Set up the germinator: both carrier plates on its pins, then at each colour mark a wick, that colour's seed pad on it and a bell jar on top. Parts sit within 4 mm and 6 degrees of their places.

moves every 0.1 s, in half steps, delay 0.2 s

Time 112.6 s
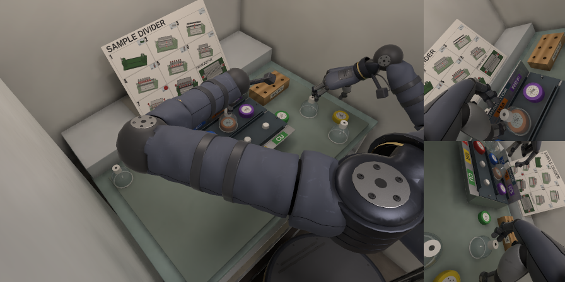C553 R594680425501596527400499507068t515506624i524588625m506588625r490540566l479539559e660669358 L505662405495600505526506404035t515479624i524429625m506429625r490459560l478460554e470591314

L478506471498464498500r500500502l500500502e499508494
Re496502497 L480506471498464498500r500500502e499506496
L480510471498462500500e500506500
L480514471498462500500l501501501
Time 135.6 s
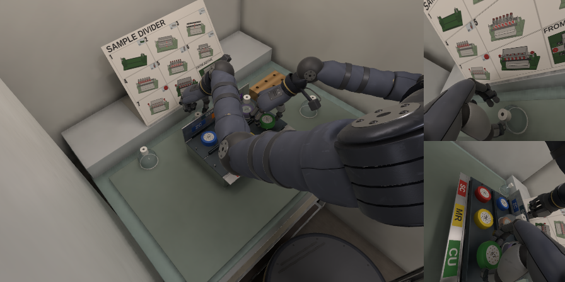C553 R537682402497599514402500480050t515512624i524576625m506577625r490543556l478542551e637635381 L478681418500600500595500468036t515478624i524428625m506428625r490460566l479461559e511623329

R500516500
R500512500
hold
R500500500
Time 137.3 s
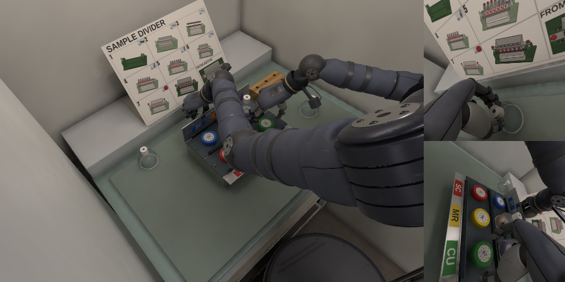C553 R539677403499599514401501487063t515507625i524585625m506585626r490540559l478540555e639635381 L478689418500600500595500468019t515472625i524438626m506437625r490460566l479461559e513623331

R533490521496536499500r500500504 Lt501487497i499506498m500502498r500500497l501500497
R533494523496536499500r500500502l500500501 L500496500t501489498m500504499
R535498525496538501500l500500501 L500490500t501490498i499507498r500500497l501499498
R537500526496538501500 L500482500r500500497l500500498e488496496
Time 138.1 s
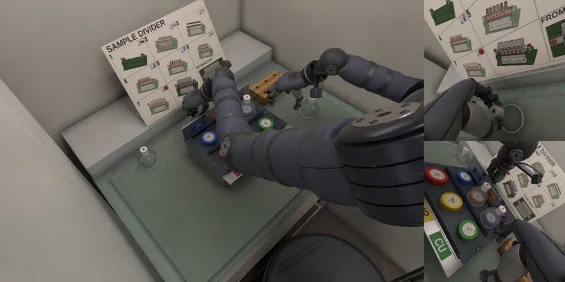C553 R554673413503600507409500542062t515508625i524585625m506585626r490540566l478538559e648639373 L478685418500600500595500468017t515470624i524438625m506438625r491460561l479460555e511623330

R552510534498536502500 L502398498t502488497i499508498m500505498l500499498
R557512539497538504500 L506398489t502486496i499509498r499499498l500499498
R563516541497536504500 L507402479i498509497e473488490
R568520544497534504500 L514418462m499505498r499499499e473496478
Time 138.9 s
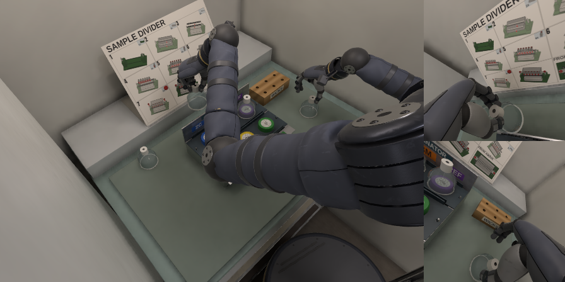C553 R578679429500600500443500582062t515508625i524585625m506585626r490540566l478539559e658642365 L481648410500600501595500468016t515470624i524438626m506438625r490458556l478458551e502621323

R506502503 L522548434
R500500500500500500500 L517568450
L513576468
L509564483
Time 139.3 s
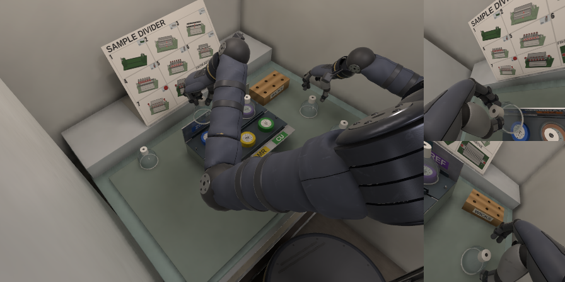C553 R584681433500600500447500585062t515508625i524585625m506585626r490540566l478539559e661642364 L486651395500600500595500468016t515470624i524438626m506438625r490457556l478458551e501628310

L505546495e504506484
L500524500
hold
hold
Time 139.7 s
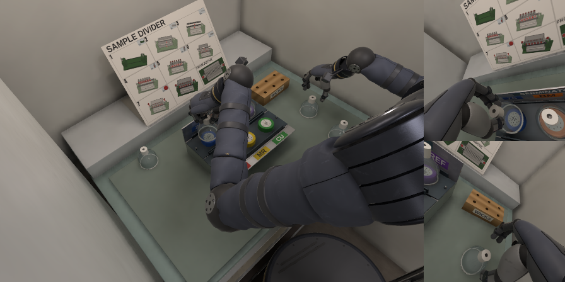C553 R584681433500600500447500585062t515508625i524585625m506585626r490540566l478539559e661642364 L488665390500600500595500468016t515470624i524438626m506438625r490457556l478458551e503632303

hold
hold
hold
L502500500
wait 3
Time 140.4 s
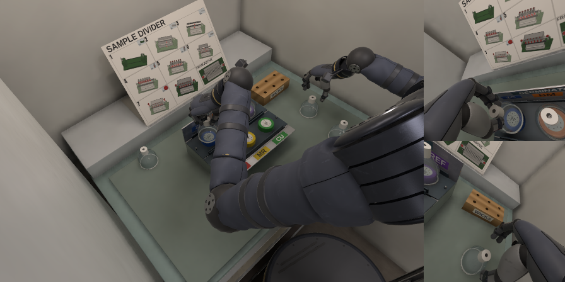C553 R584681433500600500447500585062t515508625i524585625m506585626r490540566l478539559e661642364 L488666390500600500595500468016t515470624i524438626m506438625r490457556l478458551e503632303

Rt500508500i500491500m500491500 L500506500502500500500
Rt500512500i500488500m500488500 L500514500504500499500
Rt500511500i500490500m500489500 L500522500
Rt500504500i499498500m500498499 L500526500
Ri500498500m500498500 L500524500
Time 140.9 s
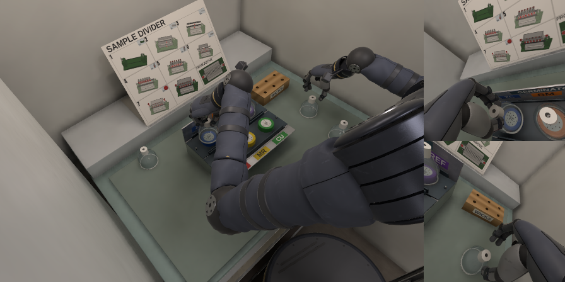C553 R584681433500600500447500585043t515517625i524575625m506576626r490540566l478539559e661642364 L488668390501600502595500468016t515470624i524438626m506438625r490457556l478458551e504632302

Rt500501500i500498500m500497500 L500518500
Rt500507499i500495500m500494499r500500498l501500499 L500510500
Rt500503500i500499500m500499500r499500500l501500500
Rt499500500i500501500m500502500r500500501
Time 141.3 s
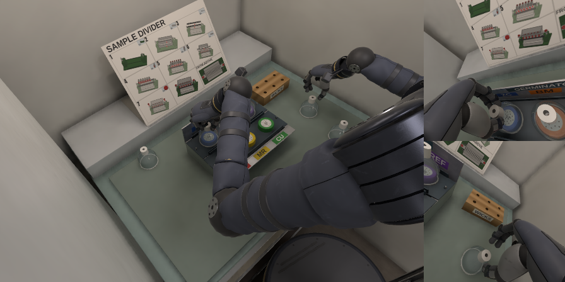C553 R584681433500600500447500585037t515520625i524572625m506572626r490540566l478539559e661642364 L488672390500600502595500468016t515470624i524438626m506438625r490457556l478458551e505633301

Rt500498500r500500501l500500501
R500502500t500504500i500495500m500495500 Lt501490497i499507498m500503499
R500516500i500495500m500495500 Lt500497499i500502499m500501499
R498532500t500505500i500495500m500495500 L500498500t500501500i500499500m500499500
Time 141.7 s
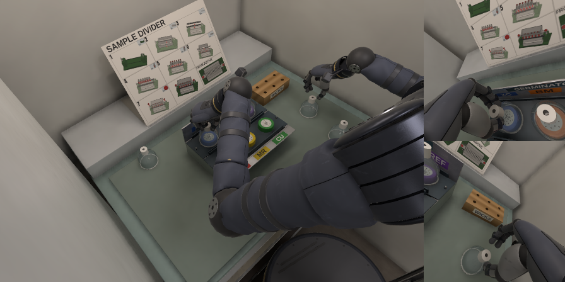C553 R584681433500600500447500585033t515523624i524571625m506571625r490540566l479539560e661642364 L488672391500600502595500468016t515470624i524438626m506438625r490457556l478458551e505633301

R498534498t500504500i500495500m500495500 Lt500502500i500498500m500498500
R500530498t500504500i500495500m500495500 L500496500t500503500i500497500m500497500
R500522500t500504500i500495500m500495500 L500484498t500504500i500496500m500496500
R500514500t500499500m500499500 L500468498t500506500i500491500m500492500r500500503l501502502
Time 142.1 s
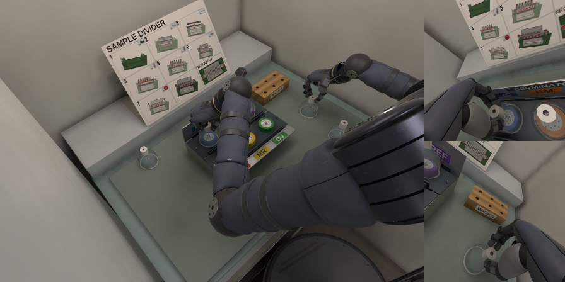C553 R583688433500600500447500585020t515529624i524564626m506564625r490540566l479539560e660642363 L488672391501600502595500468021t515473624i524436626m506436625r490457556l478458551e505633301

Rt500505499i499498499m500498499 L492454499i500493500r500501504l500502505
Rt501511497i499497499m500496498r500500497l500500497 L478448499r500502507l500501504
Rt501516495i499495498m500494497l501500497 L452462493r500501504l500501503
Rt501514496r500500497 L431486486r500499503l500500502
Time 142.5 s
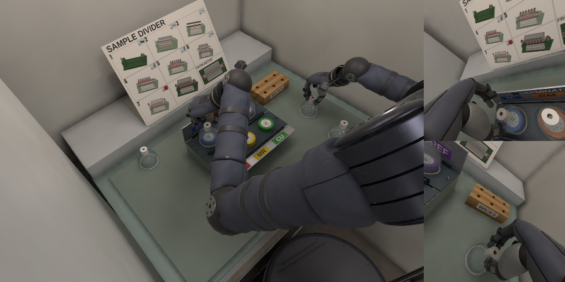C553 R583689433500600500447500585018t515529625i524562625m506562625r490540566l479539559e660642363 L487665390500600502595500468034t515478624i524428626m506429625r490458560l478460554e503632301

R500498500t501514496i499493498m500493498r500500497l501501498 L413508483r500500502e465478479
R500492500l501500498 L403524484l500500502
R498482500r500500497l500500498 L401534484498500502500
R496472499m499493497r500500497l500500498 L404538482r500501501l501500502
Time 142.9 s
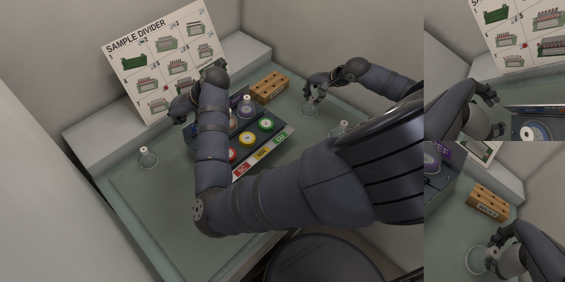C553 R584689433500600500447500585017t516531624i524562625m507562625r490540562l479540556e660642363 L471663387501600501595500468036t515479624i524428626m506428625r490459564l478460557e497628299

R489450492 L406540482r500501501
R476434484500498500500r500501497l500501498 L408544483r500501501
R458428472500496500500 L413546483r500500501
R443434461500494500500 L419544484
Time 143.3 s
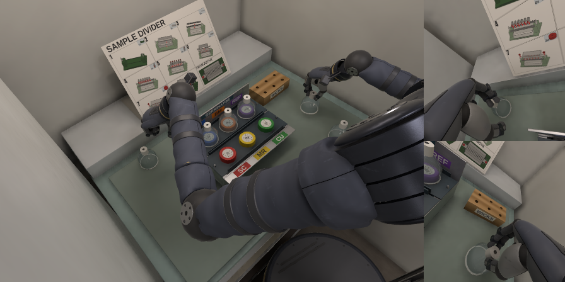C553 R581679431500600500447500585016t516530624i524561625m506562625r490540558l479540553e659642364 L448673384500600500595500468036t515479624i524428626m506428625r490460565l479461559e492624297

R432446456500492500500r500501499l500501499 L439534489
R426456451500490500500e451498517 L461522492
R423464448500490500500e464488539 L482510497500500502500
R421472448500492500500t500514496r499501499e463482545
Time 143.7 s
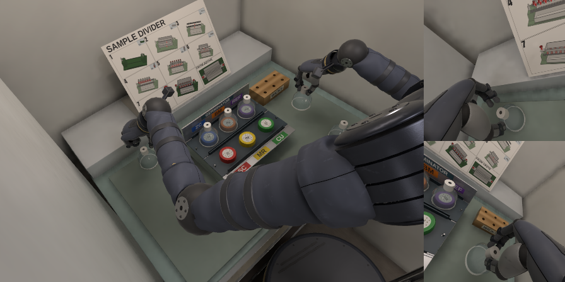C553 R569668423500600500443500582016t516530624i524561625m506562625r490541557l478541552e652642365 L435680381500600500595500468036t515479624i524428626m506428625r490460566l479460559e490622299

R421484446498492500500e459480545 L502500500
R419490444498490500500e455478544
R425498449500492500500e452484523
R432506456500492500500e450494499
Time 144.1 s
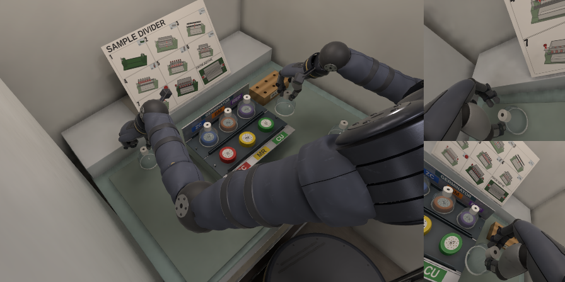C553 R551663412500600500438500578016t515530624i524561625m506562625r490542556l478542551e643639373 L434681381500600500595500468036t515479624i524428626m506428625r490460566l479460559e490622299

R450514467e463500489
R473518480500496502500
R489512492500498502500
hold
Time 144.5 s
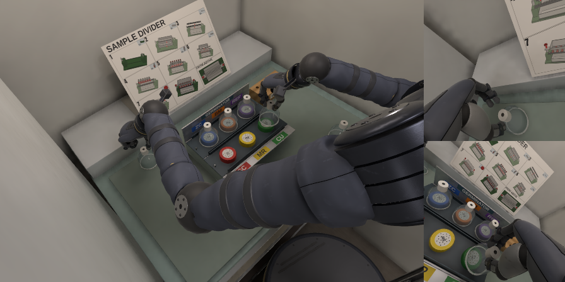C553 R538665403500600500434500575016t515530624i524561625m506562625r490542556l478542551e632637375 L433681381500600500595500468036t515479624i524428626m506428625r490460566l479460559e490622299

hold
hold
R501506496502500502500
R501512496
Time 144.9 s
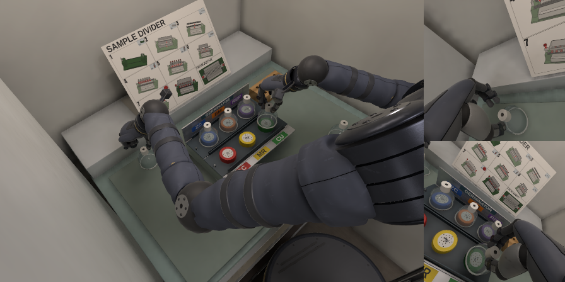C553 R538666403500600500433500575016t515530624i524561625m506562625r490542556l478542551e632637375 L434681381500600500595500468036t515479624i524428626m506428625r490460566l479460559e490622299

R500522498502500502500
R500526500
R500524500
R502518500
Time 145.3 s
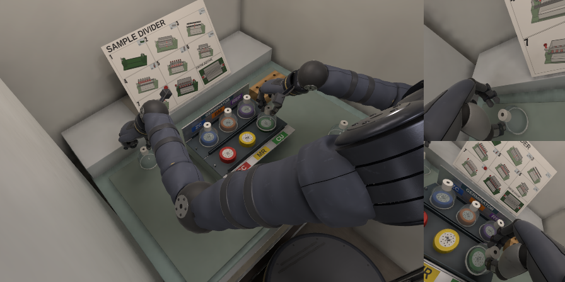C553 R537670402498600501433498575016t515530624i524561625m506562625r490542556l478542551e633638373 L434681381500600500595500468036t515479624i524428626m506428625r490460566l479460559e490622299

R500510500
hold
hold
hold
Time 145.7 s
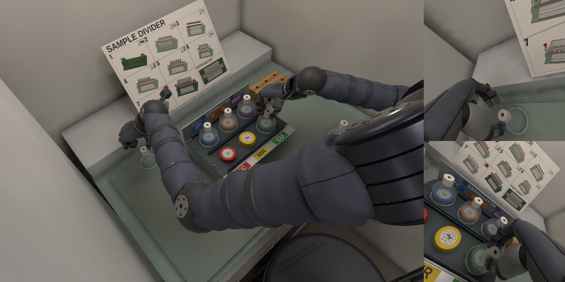C553 R537672402498600501434498575016t515530624i524561625m506562625r490542556l478542551e634639372 L434681381500600500595500468036t515479624i524428626m506428625r490460566l479460559e490622299

Rt501507498i499497499m500497499 L500516500t500495500i500506500m501504501
R502498500t500501500i500499500m500499500 L502532500
Rt500499500i500501500m500501500 L502536502t500495500i500506500m500505500
R500496500t500498500i500503500m500503500 L502530500t500496500i500506500m500506500
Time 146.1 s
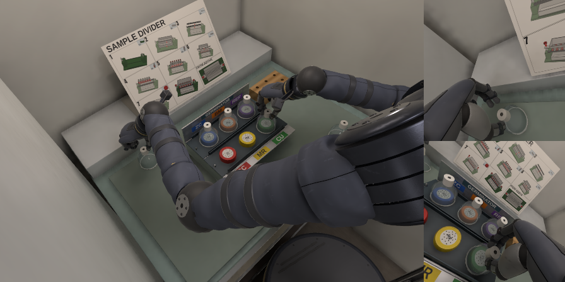C553 R537672402498600501434498575017t515530624i524562625m506562625r490542556l478542551e634639372 L434683381500600500595500468031t515476624i524431626m506430625r490460566l479460559e491622300

R500482500t500497500i500504500m500504500 L500520500t500496500i500506500m500506500
R502466498t500492500i500509500m500508500r500499502l500499502 L500512500t500496500i500506500m500505500
R512454498500506500500t500494500r501497503l500499504 Lt500501500i500506500m500506500
R524450499500514500500r500499506l500499503 Lt501495499i499503499m500502499
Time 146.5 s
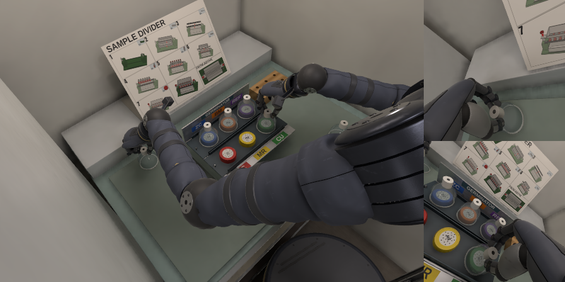C553 R538668402498600501434498575027t515525624i524567625m506568626r490542556l478541552e633638373 L434689381500600500595500468019t515472625i524439626m507437626r490460566l479460559e492623302

R542464500500522500500r500500504l501498503 L502504498t501488497i499504498m500503498r500500497l500500498
R559484500500530498500r500500503l501498503 Lt502483495i499504497m499504497
R567500500498536498500r500500502l501499503 Li499506498m499505498r500500497l501500497
R569508500498538500500r500500502e536514477 L500500500i498508498m500507497r500500497
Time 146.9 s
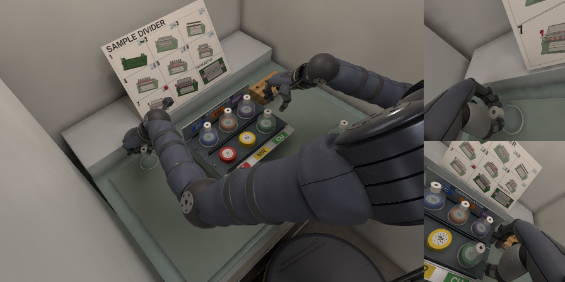C553 R546661402499600502446498584035t515522624i524572625m506572625r490540562l478539556e636640371 L434689381500600500595500468016t515470624i524440625m506438625r490460564l479460558e493624302

R569516500500538500500r500500502l500500502 L500496500r500500497l501500498e494494497
R569520500500538498500r500500502 L500492500r500500497l500500498e493494495
R571522498500538498500r500500502 L502482498
R571522498500536498500 L509472493t501486496r500500497l500500498
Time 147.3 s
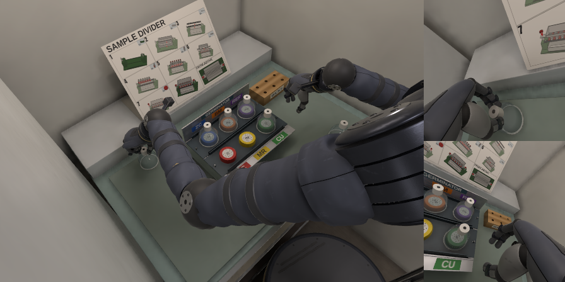C553 R560663402499600501469498595036t515521624i524572625m506572625r490540564l479539559e643642367 L434689381500600500595500468016t515470624i524440626m507438625r491460561l479460555e492623302

R571524498498536500500 L527460480
R571528498498538500500 L551452469r499499498l500499498
R571528498500538498500 L568448461
R569528498500538498500 L579452459
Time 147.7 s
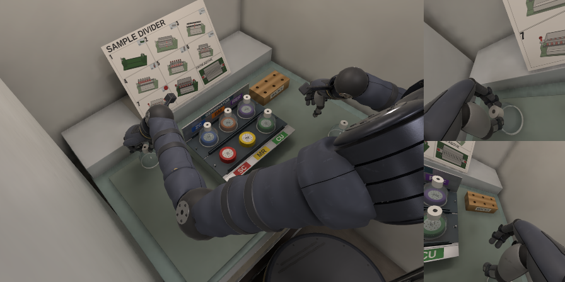C553 R575668402499600501496499600036t515521624i524572625m506572625r490540566l478539559e651644359 L438682378499600500595501468016t515470624i524440626m507438625r491460558l479460553e491623296

R569530500500538500500e533502470 L586456462r500499499l500499499
R571532500498536500500e534500473 L591460469
R569532500498534500500e530498472 L594464477
R561530499500532500500 L597468484r500498499
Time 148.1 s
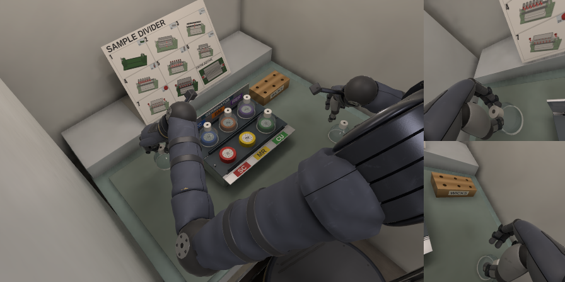C553 R590675401499600501525499597036t515521624i524572625m506572625r490540566l478539559e658645351 L455672370499600501595501468016t515470624i524440626m507438625r490459557l478459552e492625282

R546522501500526498500 L600472492e516514498
R532514501500518498500 L601474501e520518513
R514508500 L602478509e527524526
R504504501500502500500 L601486517e535528537
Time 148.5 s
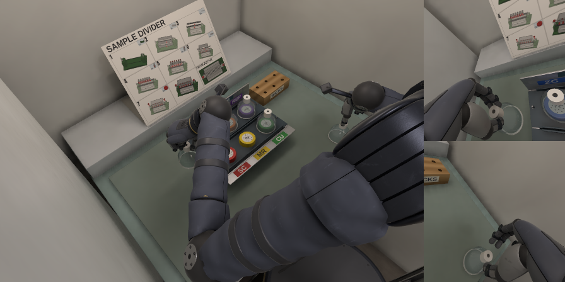C553 R602680401500600500545500589036t515521624i524572625m506572625r490540566l478539559e663645345 L476665367499600501595501468016t515470624i524440626m507438625r490457556l478458551e495627278

L594494524e538528544
L585502526e538524544
L560514521
L532522513
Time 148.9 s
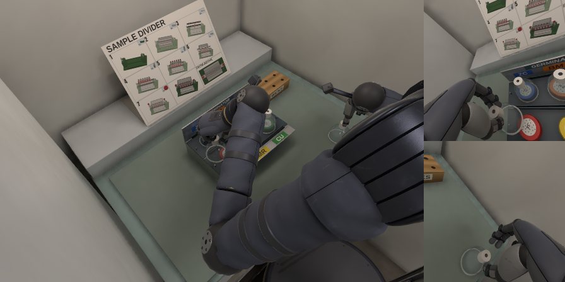C553 R603681401500600500547500588036t515521624i524572625m506572625r490540566l478539559e664645345 L497662370499600500595501468016t515470624i524440626m507438625r490457556l478458551e502633284

L512516504
L504506501
hold
L500500500
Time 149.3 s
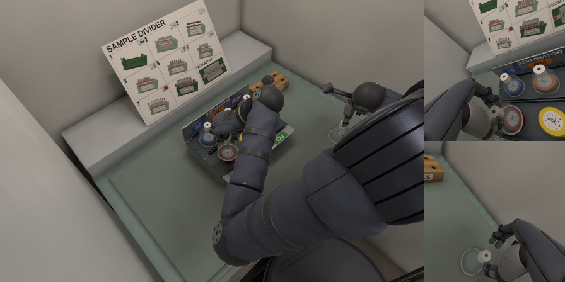C553 R603681401500600500547500588036t515521624i524572625m506572625r490540566l478539559e664645345 L504665373499600500595501468016t515470624i524440626m507438625r490457556l478458551e507636288

hold
L500506500504500501500
L500512502506500501500
L500520502
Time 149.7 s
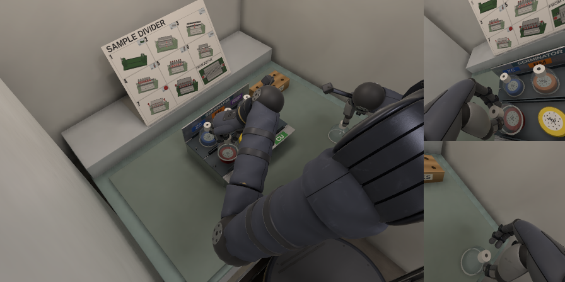C553 R603681401500600500547500588036t515521624i524572625m506572625r490540566l478539559e664645345 L504666373500600501595501468016t515470624i524440626m507438625r490457556l478458551e507636288

L500526500502502502500
L502524500
L500518500
hold
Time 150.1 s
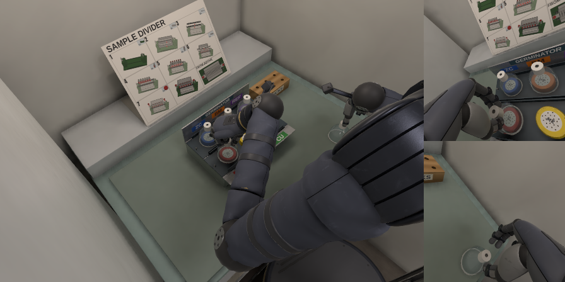C553 R603681401500600500547500588036t515521624i524572625m506572625r490540566l478539559e664645345 L504670373499600503594502467016t515470624i524440626m507438625r490457556l478458551e508637286

L500502500
hold
hold
R500516500t500505500i500495500m501495500 Lt501493499i499504499m500504499
R500532500 L500498500t501500500i500501500m500501500
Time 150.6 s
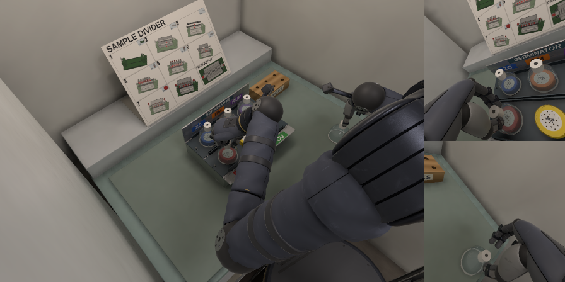C553 R603681401500600500547500588036t515521624i524572625m506572625r490540566l478539559e664645345 L504672373498600503594502467016t515470624i524440626m507438625r490457556l478458551e508637285

R500534500t500505500i500495500m500495500 Lt500501500i500498500m500498500
R500530500t500504500i500495500m500494500 L500496500t500502500i500497500m500497500
R500522500t500504500i500495500m500494500 L500482500t500503500i500496500m500496500
R500512500t500504500i500495500m500494500 L498464500t500505500i500492500m500494500r500501502l500501501
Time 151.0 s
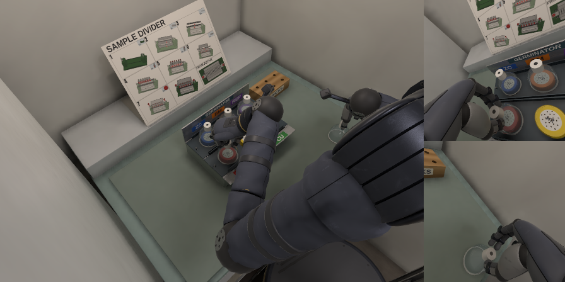C553 R603687401500600500547500588025t515527624i524567625m506566626r490540566l478539559e664645344 L504672373499600503594502467020t515472624i524438626m507436625r490457556l478458551e508637286

Rt500499500i500494500m500499500 L488446500t500503500r500503503l500501504e480488511
Rt500503499i500498499m500498499 L471436502500504500500r500502506l500501503
Rt501510498i499497499m500496498r500500498l501501499 L441438506498510500500i500499499r500501504l501501505
Rt501513497r500500497l501501497 L414448508496514497500
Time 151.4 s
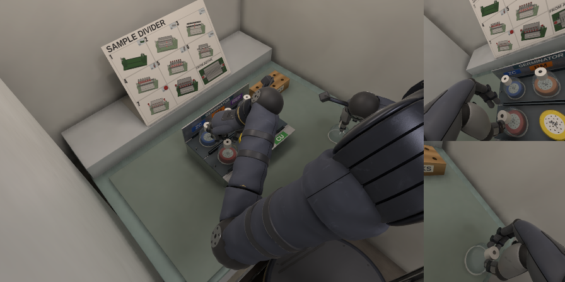C553 R603689401500600500547500588019t515527625i524561626m507562626r490540566l478539559e664645343 L502663373498600503594503467031t515476624i524430626m507430625r490459558l478460554e506636287

R498498498t501511497i499497499r500500497 L402462508498516498500r500500502l501501504
R496492497i499494498m499494498r500500497l501500497 L406474507498516500500r500500502l500500502
R497482495r500500497 L426484505498512500500r500500502
R493474491500496500500t501510497r500500497l500500498 L449490505500508500500r500500502l500500501
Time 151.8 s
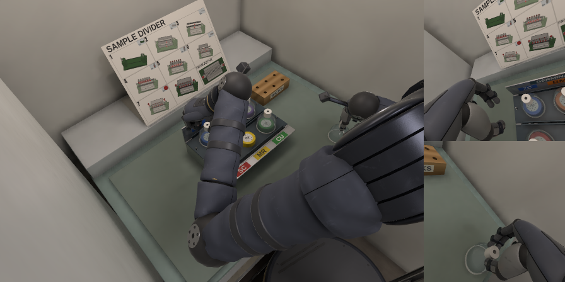C553 R603689401500600500547500588017t515530624i524563626m507562625r490540563l479539556e664645343 L484653375500600502590501457031t515476624i524430625m507430625r490460563l479461558e496629286

R476464470500488500500e498502502 L476496501r500500502e485486492
R457456449500478500500t501511497r500501497l500500498 L494498499r500500502
R442456437500472500500t501512497l500501498
R433460434500468500500i499494498r500501498l500501498
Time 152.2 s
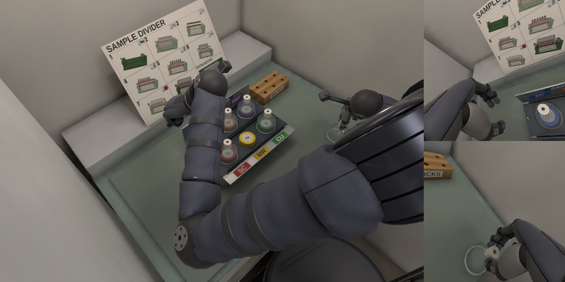C553 R599682397500600500541500591017t515529624i524562625m506561625r490540560l479539554e664645343 L475651375500600501588500452031t515476624i524430625m507430625r490460565l479461560e490624285

R426462437500464500500t501513497r499501498e465506503
R423466442498464500500i499493498m500494497l500501499e458506508
R420470454498464500500r500501499e452504511
R419472462500462500500e448502513
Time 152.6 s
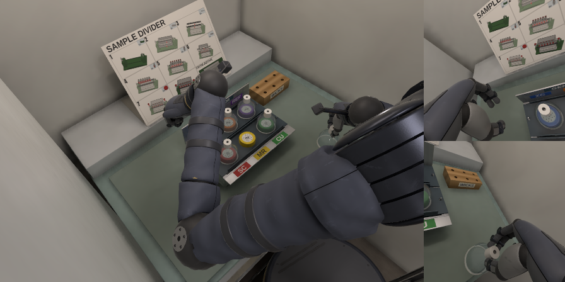C553 R584674383500600501517499598017t515530624i524562625m506561625r490541557l478541552e658646342 L475651375500600501588501452031t515476624i524430625m507430625r490460566l479461560e490624285

R415472472500462500500t500514496m500493498r500501499e445500518
R414474479500464500500e442498522
R413478489500464502500e441496528
R413480500498462502500m500493497
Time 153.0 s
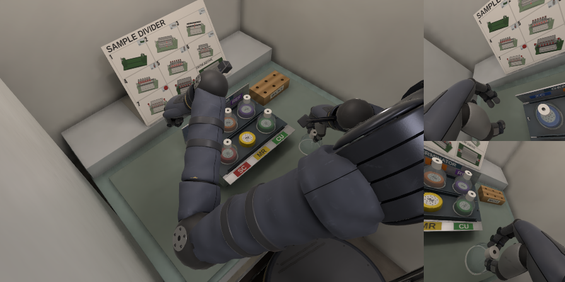C553 R566668375501600501490500599017t515530624i524562625m506561626r490542556l478541551e646647345 L475651375500600501588501452031t515476624i524430625m507430625r490460566l479461560e490624285

R412482509498462500500
R409484517500464502500e442478554
R407488527500464502500e445466589
R408492537500464502500e447458599
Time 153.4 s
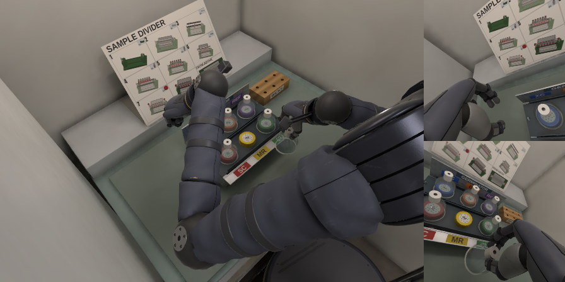C553 R547663376501600500462500593017t515530624i524562625m506561626r490543556l478541551e633645352 L475651375500600501588501452031t515476624i524430625m507430625r490460566l479461560e490624285

R413498544500466502500e452452592
R421506545500470502500e459450577
R444514534500480502500e474460557
R469520522498488502500e487478531
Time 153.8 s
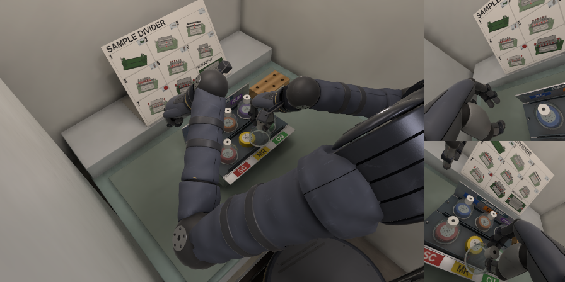C553 R527662383500600501440500580017t515530624i524562625m506561626r490543556l478541551e621636371 L475651375500600501588501453031t515476624i524430625m507430625r490460566l479461560e490624285

R488514510e498492512
hold
R502500500
hold
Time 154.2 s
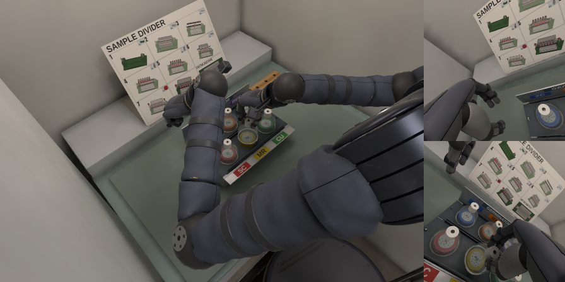C553 R521665387500600500433500575017t515530624i524562625m506561626r490543556l478541551e617631378 L475651375500600501588501452031t515476624i524430625m507430625r490460566l479461560e490624285

Rt502514496
R502506502502500500500
R502514502504500501500
R502522500504500501500
R500528500
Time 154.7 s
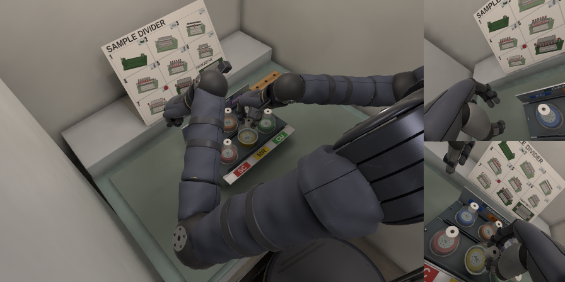C553 R521666388500600500433500575017t515530624i524562625m506561626r490543556l478541551e617631378 L475651375500600501588501452031t515476624i524430625m507430625r490460566l479461560e490624285

R500526500
R500518500
hold
hold
